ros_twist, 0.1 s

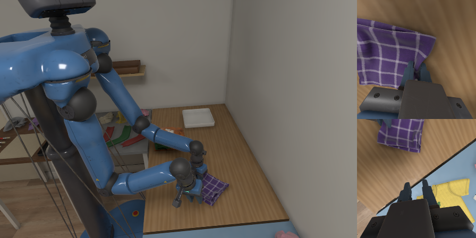R 442 -287 152, 27 11 -96, 85 -49 18, 28. L 503 -76 14, 5 -5 -100, -64 76 -7, 17. Camera 320 -837 895, 10 84 -53, 99 -15 -5

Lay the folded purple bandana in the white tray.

right_twist: {linear: {x: 0.000, y: 0.000, z: 0.000}, angular: {x: 0.00, y: 0.00, z: 0.00}}
right_gripper: {position: 0.028}
left_twist: {linear: {x: 0.008, y: -0.011, z: 0.000}, angular: {x: 0.00, y: 0.00, z: 0.00}}
left_gripper: {position: 0.014}
